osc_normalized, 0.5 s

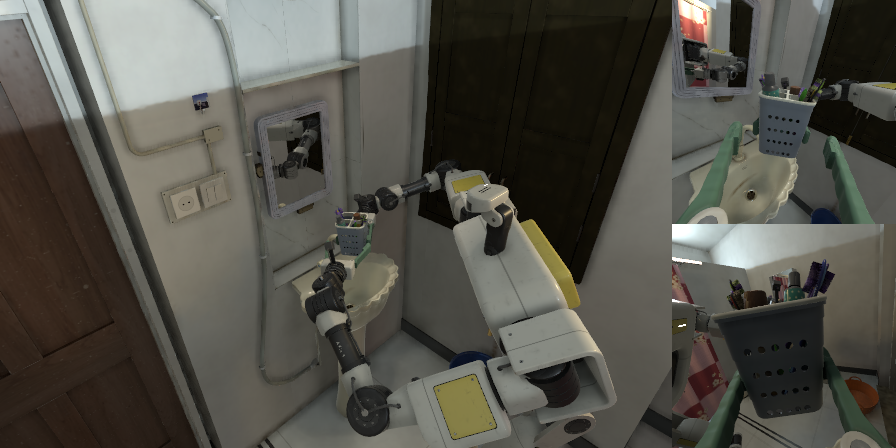R 480 -349 1205, 24 97 -3, 97 -24 -5, 97. L 497 -259 1241, -19 -98 -10, -98 19 4, 124. Camera 442 849 2024, 7 -85 -53, -100 -5 -5

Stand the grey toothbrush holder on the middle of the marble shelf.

[-0.009, -0.299, 0.312, 0.007, 0.002, -0.122, -0.40, 0.061, 0.290, 0.030, 0.001, -0.001, -0.006, -1.00]
